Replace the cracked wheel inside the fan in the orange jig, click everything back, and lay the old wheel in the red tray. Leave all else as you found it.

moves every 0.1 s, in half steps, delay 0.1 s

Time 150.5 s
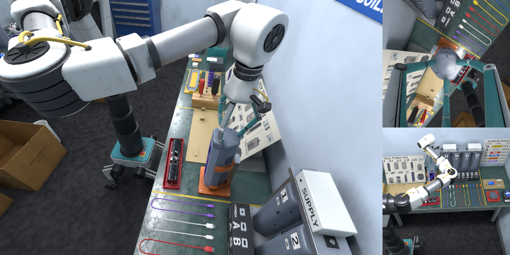C548 R534603334500600501401500511058t500465700i530518699m469518699e446542310

R497516503
R499520502
R499522502
R499524502i500500501
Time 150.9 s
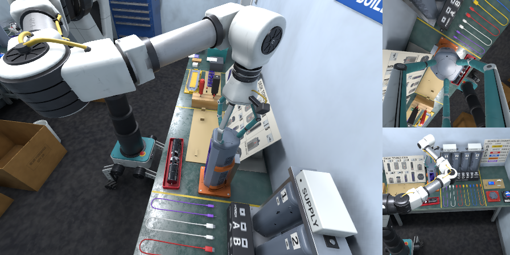C548 R534603334501600500401501511058t500465699i530518699m469518699e446543310

hold
Rm500499501
Ri500499502m500499502
hold
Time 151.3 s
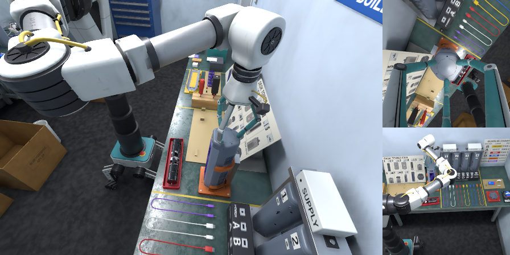C548 R534604334501600500401501511058t500465699i530518698m469518699e446543310

Ri501499502
hold
R497520501
R497514501i501499502
R497500503t500493500i507503502m494502501
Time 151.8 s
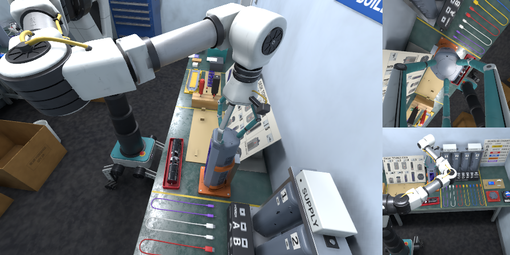C548 R534604334500600500401500511058t500465699i530518699m470518699e446543310

R492484503t500485500i513507502m487506501
R485464504t500483500i520510501m481510501
R470444504t500490500i519510500m486508500
R457430507t500498500i505503499m496503499
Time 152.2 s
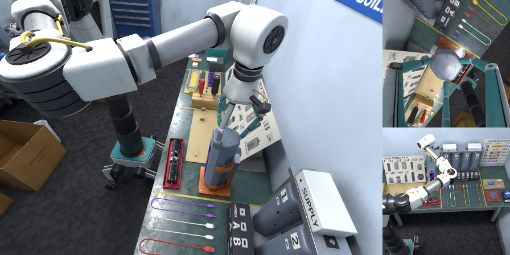C548 R534603334499600500401499511077t500454700i538522701m461521700e446542310

R450428508t500501500i497499499m502500499
R456438510m503499499
R466452507
R477470507
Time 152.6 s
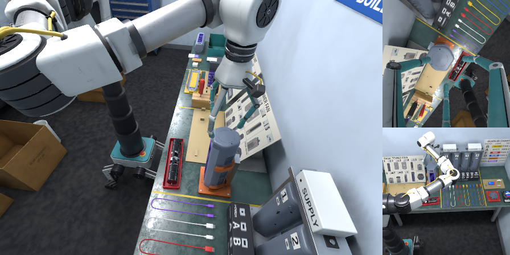C548 R527591334501600500401501511092t500448700i546526700m454526700e441539307

Ri499500500
R494492504
hold
hold
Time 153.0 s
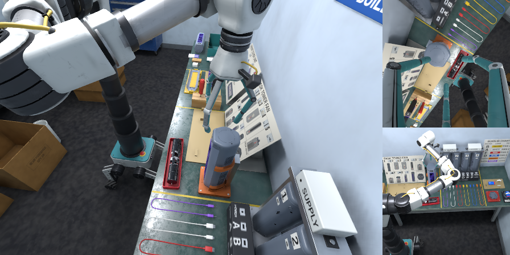C548 R524588335500600500401500511091t500448700i545526700m455526699e439538306

hold
hold
hold
hold
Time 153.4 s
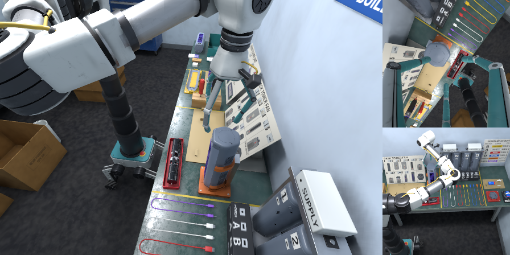C548 R524588335500600501401500511091t500448700i545526700m455526699e440538306

hold
hold
hold
hold
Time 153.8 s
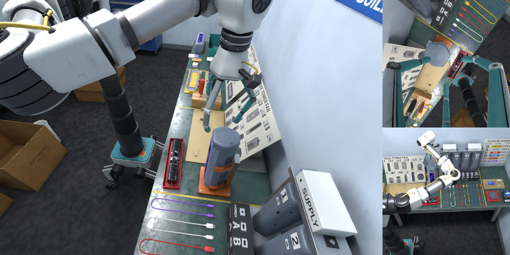C548 R524588335500600501401500511091t500448700i545526700m455526699e440538306

done
